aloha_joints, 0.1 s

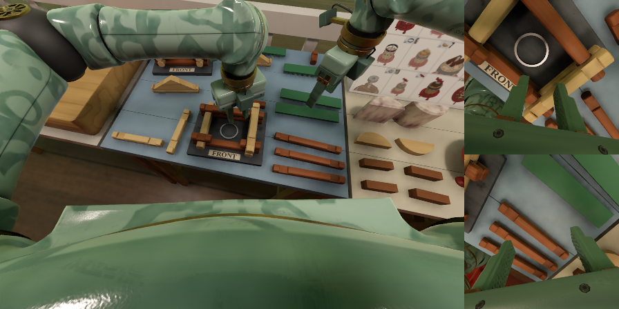R joints 95 54 -84 115 133 -117 63, 431 -240 1000, -6 1 -100, 61 -79 -4, 72. L joints 93 11 -89 102 119 -108 -32, 402 -25 956, 0 -3 -100, 38 -93 3, 33. Torso joints 313. Base. Camera 134 -1 1324, 39 -1 -92, -3 -100 0
[1.617, 0.184, -1.561, 1.784, 2.084, -1.888, -0.554, 0.30, 1.666, 0.946, -1.463, 2.007, 2.317, -2.048, 1.093, 0.65, 0.313, 0.000, 0.000, 0.000]

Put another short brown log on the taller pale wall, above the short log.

[1.640, 0.224, -1.582, 1.810, 2.091, -1.856, -0.425, 0.30, 1.637, 0.899, -1.441, 1.964, 2.315, -2.069, 0.941, 0.65, 0.313, 0.000, 0.000, 0.000]
